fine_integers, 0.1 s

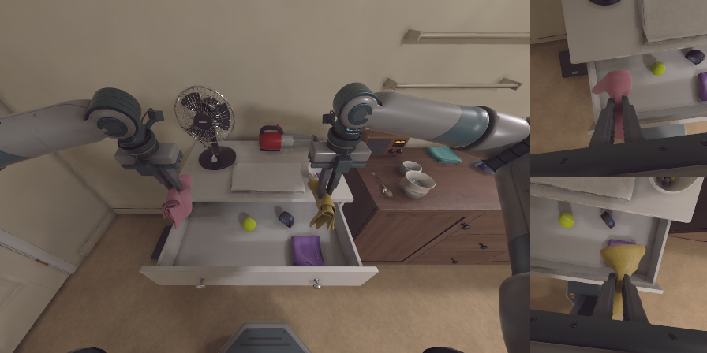R 478 -175 389, -1 0 -100, 1 -100 0, 13. L 502 272 392, 20 0 -98, 1 -100 0, 13. Base. Head 0 44. Camera 137 0 789, 72 0 -70, 0 -100 0
47799,-17516,38925,31380,137,-79,1298,50189,27243,39233,31246,107,3205,1273,0,0,0,-13,7677

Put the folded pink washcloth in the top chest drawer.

47719,-16845,36745,31114,136,-97,933,50220,27243,39227,31246,97,3204,906,-1,15,0,-9,7679
